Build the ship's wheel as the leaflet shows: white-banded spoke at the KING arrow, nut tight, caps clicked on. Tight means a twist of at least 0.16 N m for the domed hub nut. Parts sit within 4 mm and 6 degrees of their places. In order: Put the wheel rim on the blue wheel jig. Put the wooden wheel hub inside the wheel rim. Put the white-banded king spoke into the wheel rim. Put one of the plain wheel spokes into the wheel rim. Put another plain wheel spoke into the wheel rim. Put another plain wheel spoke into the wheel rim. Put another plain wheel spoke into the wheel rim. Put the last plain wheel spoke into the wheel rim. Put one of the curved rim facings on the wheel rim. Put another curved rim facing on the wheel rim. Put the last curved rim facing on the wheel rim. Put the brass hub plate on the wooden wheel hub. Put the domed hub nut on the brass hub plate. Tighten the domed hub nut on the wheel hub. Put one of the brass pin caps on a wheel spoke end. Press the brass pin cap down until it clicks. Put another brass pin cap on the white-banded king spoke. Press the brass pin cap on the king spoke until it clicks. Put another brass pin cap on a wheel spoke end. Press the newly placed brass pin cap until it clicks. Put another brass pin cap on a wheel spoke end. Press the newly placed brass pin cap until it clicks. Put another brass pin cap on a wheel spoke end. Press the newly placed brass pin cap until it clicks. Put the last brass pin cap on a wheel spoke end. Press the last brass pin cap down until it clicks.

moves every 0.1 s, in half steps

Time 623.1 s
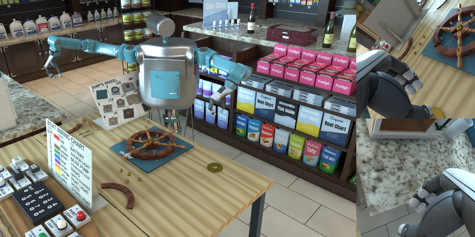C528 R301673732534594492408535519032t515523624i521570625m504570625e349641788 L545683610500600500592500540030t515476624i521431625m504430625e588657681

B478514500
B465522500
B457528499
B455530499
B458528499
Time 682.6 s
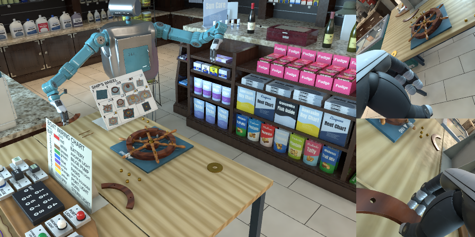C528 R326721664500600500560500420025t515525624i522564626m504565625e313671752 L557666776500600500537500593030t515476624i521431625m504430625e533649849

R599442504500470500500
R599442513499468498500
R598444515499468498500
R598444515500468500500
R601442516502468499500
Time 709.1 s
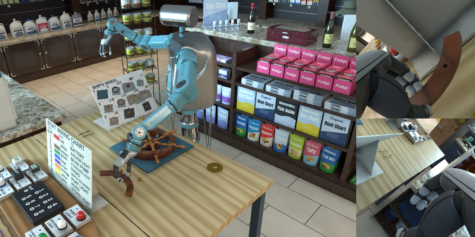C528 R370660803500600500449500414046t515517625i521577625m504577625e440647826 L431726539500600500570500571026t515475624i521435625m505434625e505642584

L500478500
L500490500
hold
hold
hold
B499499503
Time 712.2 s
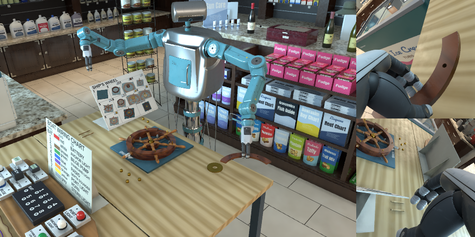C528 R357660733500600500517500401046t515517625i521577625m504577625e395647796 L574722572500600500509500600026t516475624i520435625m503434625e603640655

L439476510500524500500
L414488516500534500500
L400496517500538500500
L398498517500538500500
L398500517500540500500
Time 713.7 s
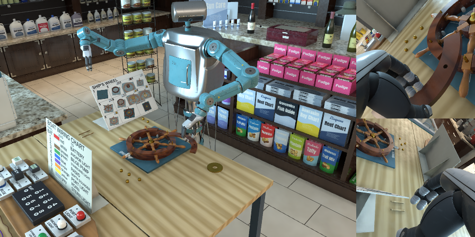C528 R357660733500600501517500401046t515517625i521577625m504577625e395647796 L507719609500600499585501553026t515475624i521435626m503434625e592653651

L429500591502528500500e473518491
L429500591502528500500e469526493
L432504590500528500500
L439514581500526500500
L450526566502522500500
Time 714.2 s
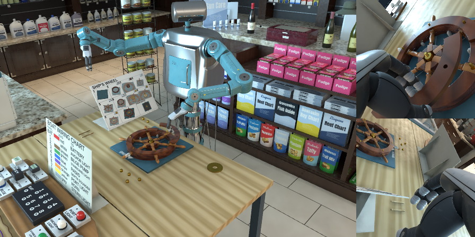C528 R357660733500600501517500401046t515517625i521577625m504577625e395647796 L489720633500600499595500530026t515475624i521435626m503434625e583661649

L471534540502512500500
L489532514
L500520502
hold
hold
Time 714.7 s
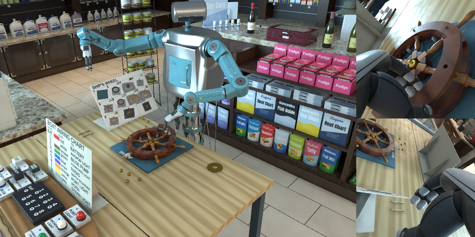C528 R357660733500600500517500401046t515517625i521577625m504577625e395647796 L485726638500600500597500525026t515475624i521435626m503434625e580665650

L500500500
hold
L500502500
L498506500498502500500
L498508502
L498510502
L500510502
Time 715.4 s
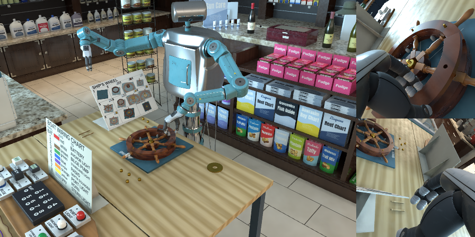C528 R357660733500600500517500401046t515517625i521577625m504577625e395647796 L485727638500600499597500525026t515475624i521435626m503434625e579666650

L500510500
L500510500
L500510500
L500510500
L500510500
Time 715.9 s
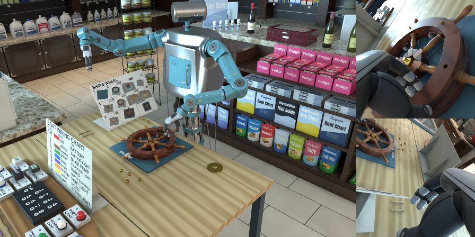C528 R357660733500600500517500401046t515517625i521577625m504577625e395647796 L485730638500600500597500525026t515475624i521435626m503434625e579667651

L500510500
L500510500
L500510500
L500510500
L500506500
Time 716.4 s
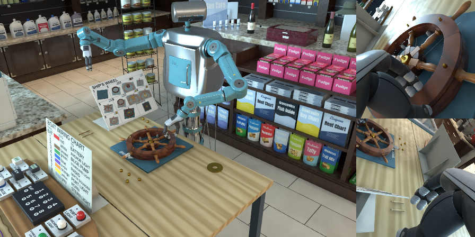C528 R357660733500600500517500401046t515517625i521577625m504577625e395647796 L485733638500600500597500525026t515475624i521435626m503434625e579669651

hold
L500500500
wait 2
Lt501490498i500506499m501504499
Lt501500500i500501500m500501500
Lt500501500i500499500m500499500
Lt500501500i500498500m500498500
Lt500501500i500498500m500497500
Lt500502500i500497500m500497500
Lt500508500i500490500m500492500
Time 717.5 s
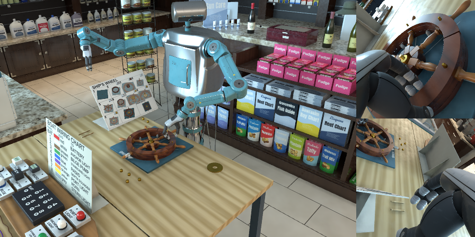C528 R357660733500600500517500401046t515517625i521577625m504577625e395647796 L485734638500600500597500525032t515478625i521432626m503431626e579669651

Lt500507500m500492500
Lt500504500i500494499
Lm501497500
Lt500499500
hold
L500498500
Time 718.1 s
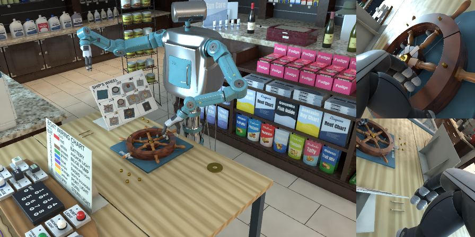C528 R357660733500600500517500401046t515517625i521577625m504577625e395647796 L485734638500600500597500525046t515484625i521423625m504422626e579669651

hold
L500490500
L500476500
L500462500
L500452500
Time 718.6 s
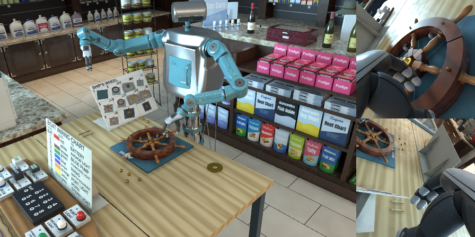C528 R357660733500600500517500401046t515517625i521577625m504577625e395647796 L485730638500600499597500525046t515484625i521423625m504422626e579667650

L500454500
L500466500
L500480500
hold
L500498500
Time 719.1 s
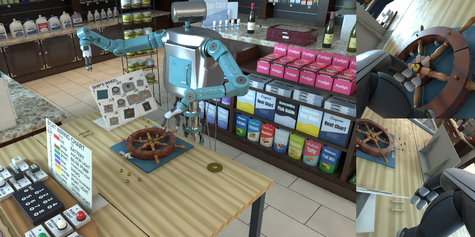C528 R357660733500600500517500401046t515517625i521577625m504577625e395647796 L485721638500600499597500525046t515484625i521423625m504422626e580664649

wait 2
Lt500501500i500498501m500501499
Lt500507501i499491502m500511495
Lt500517501i497482501m500526480
Lt500524499i495478498m501531461
Lt500521497i495482496m502519462
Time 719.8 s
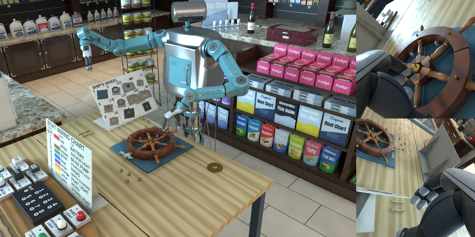C528 R357660733500600500517500401046t515517625i521577625m504577625e395647796 L485721638500600500597500525058t515500626i518404626m505449603e580664649

Li497490497m501506473
hold
Lm500501494
hold
hold
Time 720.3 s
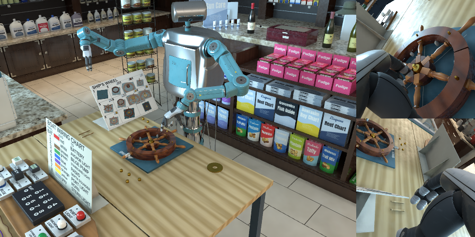C528 R357660733500600500517500401046t515517625i521577625m504577625e395647796 L485721638500600500597500525072t515512623i515394623m506456575e580664649

hold
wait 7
L510500479500494500500t500491502i500510502
L522498455500490500500t500485502i500515502
L535498429500484500500t500485499i500516496
L542498412500478502500t500488493i500512490
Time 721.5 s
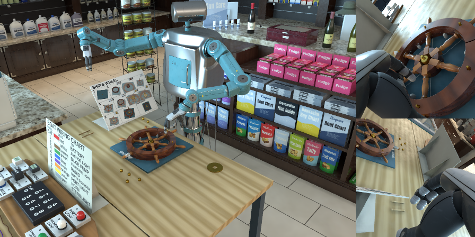C528 R357660733500600500517500401046t515517625i521577625m504577625e395647796 L488721632500600500596500529055t515501625i515407625m506456575e583662649

L548498401498474500500t500489487i501511484
L550498397498474500500t501490485i501511487
L550496397500474500500t501490489i501509493
L552496399500474500500t500494494i500503498
L557498404500472500500t500497498i500503500
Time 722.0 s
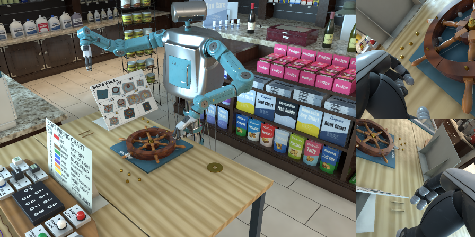C528 R357660733500600500517500401046t515517625i521577625m504577625e395647796 L501720605500600500586500551027t516483608i516426608m506456575e585658649

L566498412498470500500t500497499i500501500e509482497
L581496431498466500500i500503499m500500499
L594496451500462500500i500501500m501500500
L602498473500462500500i500503499
L606502488500462500500t501495499i501506498m500500497
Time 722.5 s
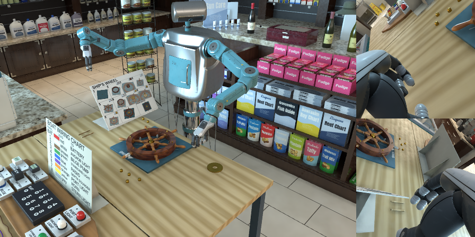C528 R357660733500600500517500401046t515517625i521577625m504577625e395647796 L524720587500600500564500577022t516479606i517429607m507456574e593651650

L603516493498462500500t500501500i500500499m499500500
L592536496500466500500t501500500i499497501m500500501
L561562498500478500500
L531576499500490500500
L510566500
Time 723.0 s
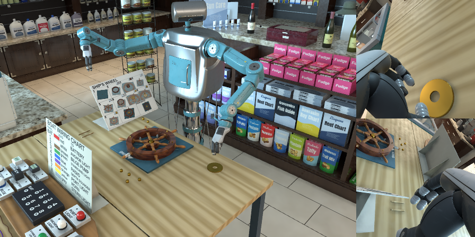C528 R357660733500600500517500401046t515517625i521577625m504577625e395647796 L544731586500600500544501590021t517478606i517428608m506456574e599648654

L502542498
L500520500
hold
hold
hold
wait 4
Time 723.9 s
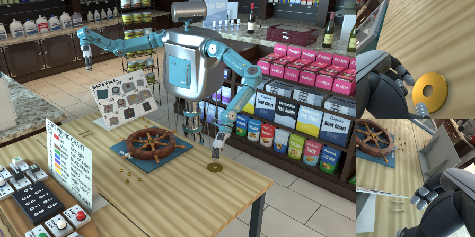C528 R357660733500600500517500401046t515517625i521577625m504577625e395647796 L544737585500600499544501590021t517478606i517428608m507456574e597652654

L500514500500498500500
L498530500
L498538500
L500538500500500498500
L500534502
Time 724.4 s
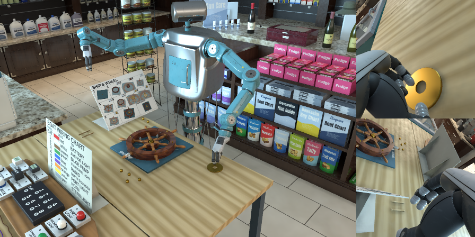C528 R357660733500600500517500401046t515517625i521577625m504577625e395647796 L544744585500600500543500590021t517478606i517428608m507456574e595657654

L500528502
L500522500
L500520500
hold
L500504500
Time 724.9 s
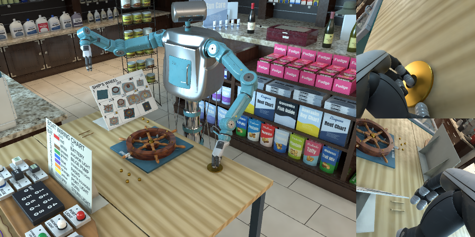C528 R357660733500600500517500401046t515517625i521577625m504577625e395647796 L544749586500600500543500590021t517478606i517428608m507456574e592661654

hold
hold
Lt500496500i500505500
hold
Lt500496500i501505500
Li500505500
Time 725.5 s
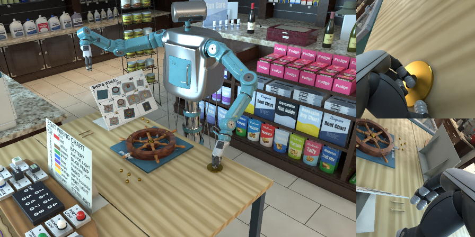C528 R357660733500600500517500401046t515517625i521577625m504577625e395647796 L544749586500600500543500590015t517474606i517433608m507456574e592661654

Lt500498500i500500499
Lt500498501i500499500
Lt501497500
Lt500499499i500503499m500500499
Lt500495497i501508497m500500497
Lt500491496i502512495
Lt501489496m500500497
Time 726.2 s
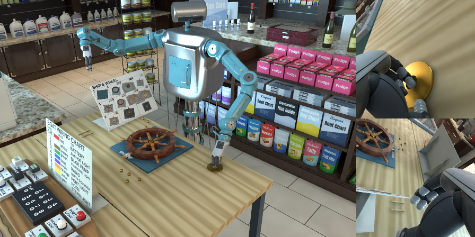C528 R357660733500600500517500401046t515517625i521577625m504577625e395647796 L544749586500600500543500590012t517473606i517434607m507456572e592661654

Lt501488495i502512495m500500497
Lm500500497
Lm500500497
Lt502487495m500500497
hold
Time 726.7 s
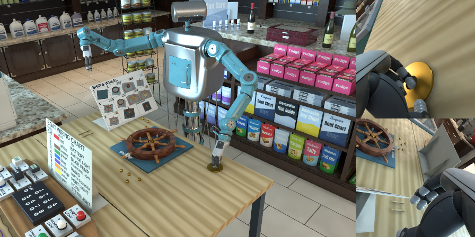C528 R357660733500600500517500401046t515517625i521577625m504577625e395647796 L544749586500600500543500590012t517472607i517434608m507456567e592661654

L500498500m500500497
L500494500
L500492500
L500490498i502512494m500499498
L500490498
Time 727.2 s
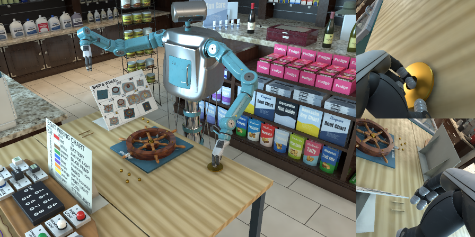C528 R357660733500600500517500401046t515517625i521577625m504577625e395647796 L544748586501600500543500590012t517472607i517434608m507455564e593660654

L500490500
hold
L500496500
hold
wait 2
L500476500
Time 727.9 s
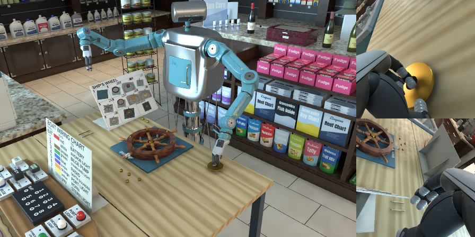C528 R357660733500600500517500401046t515517625i521577625m504577625e395647796 L544747586501600500543500590012t517472607i517434608m507455563e593659654

L500448500
L498418500
L492400501500502500500
L471398503500512500500
L446412505500524500500
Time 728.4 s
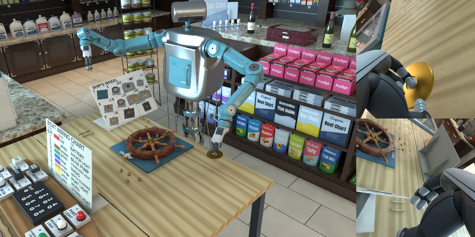C528 R357660733500600500517500401046t515517625i521577625m504577625e395647796 L541727586501600499546500589012t517472607i517434608m507455563e599647653

L424442505500532500500
L412472507502536502500
L408490519502538502500
L411496531500540502500
L418498553500538500500
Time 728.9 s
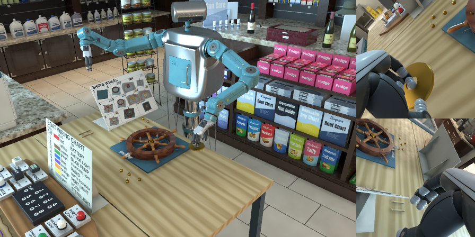C528 R357660733500600501517501401046t515517625i521577625m504577625e395647796 L519719590500600500572500569012t517472607i517434608m507455563e592652650

L427500573500536500500e485508493
L438500591500532502500
L450498601500528502500
L455498606500526500500
L455500606500526500500
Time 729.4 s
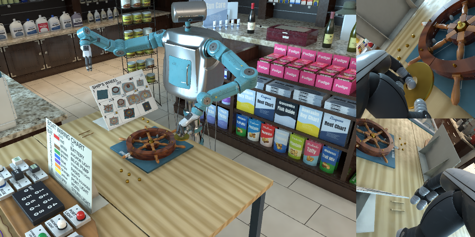C528 R357660733500600501517500401046t515517625i521577625m504577625e395647796 L503719613500600499589500546012t517472607i517434608m507455563e591654650

L455502606502526500500
L458506602502524500500
L465524587502520500500
L472540568500516502500
L483542538500510502500
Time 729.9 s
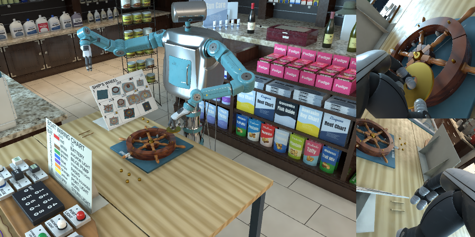C528 R357660733500600500517500401046t515517625i521577625m504577625e395647796 L493723638500600500596500527012t517472607i517434608m507455563e587660651

L494534513502504500500
L500520500
hold
hold
hold
L500508500
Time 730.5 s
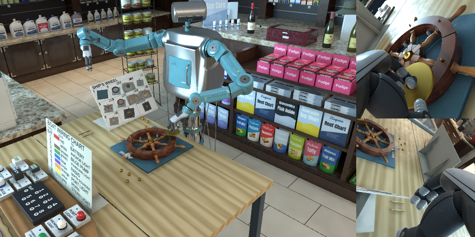C528 R357660733500600500517500401046t515517625i521577625m504577625e395647796 L492728639500600500597500526012t517472607i517434608m507455563e586663651

L500518500498500502500
L500522500
L500518498
L498516498
L498512500
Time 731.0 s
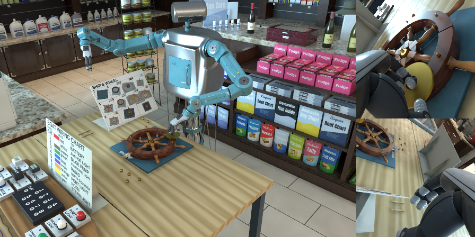C528 R357660733500600500517500401046t515517625i521577625m504577625e395647796 L492733639499600500597501526012t517472607i517434608m507455563e585665652

L500510500
L502510500
hold
hold
hold
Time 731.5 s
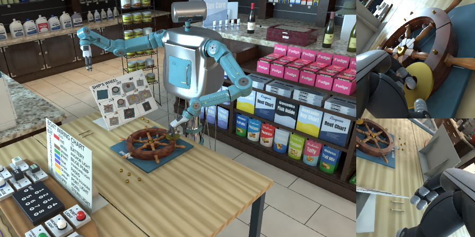C528 R357660733500600500517500401046t515517625i521577625m504577625e395647796 L492735639499600500597501526012t517472607i517434608m507455563e585666653

L500500500t501494497i501507497
Lt501500500i500501500
Lt500501500i500499500
Lt500502500i500498500
Lt499503500i500497500
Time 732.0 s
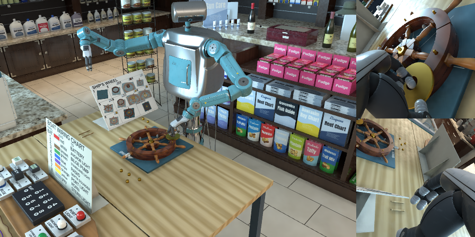C528 R357660733500600500517500401046t515517625i521577625m504577625e395647796 L492735639499600499597501526015t518474607i517433608m507455563e585666653

Lt499504500i499495500m500501503
Lm500500506
Lm500500506
Lm500500506
Li500500499m500501505
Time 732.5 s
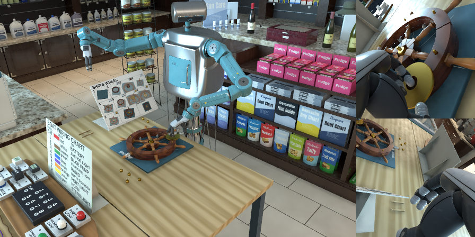C528 R357660733500600500517500401046t515517625i521577625m504577625e395647796 L492735639499600499597501526020t517477607i517429608m507456571e585666653

Lm500501504
hold
hold
hold
L498492502500502498500
L496476501
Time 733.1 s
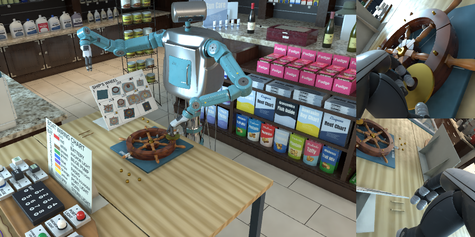C528 R357660733500600500517500401046t515517625i521577625m504577625e395647796 L492734639500600500597500525020t517477607i517429607m507457574e585666652

L486464500
L472460497
L466464496
L474474496
L484484497
